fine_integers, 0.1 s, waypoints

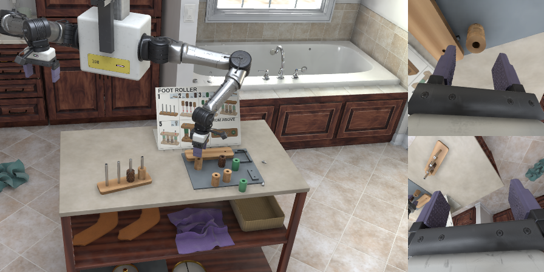R 590 -49 510, 0 0 -100, 0 -100 0, 94. L 295 508 109, 0 0 -100, 100 -8 0, 58. Base. Camera 1970 786 1281, -83 -13 -54, -21 97 9
58960,-4864,50956,31416,-3,3,9400,29454,50766,10936,-23088,-21305,42,5817,0,0,0

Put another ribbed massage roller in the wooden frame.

58973,-4867,50967,31416,-4,5,9400,29427,50699,8036,-23209,-21145,33,5817,-31,33,1
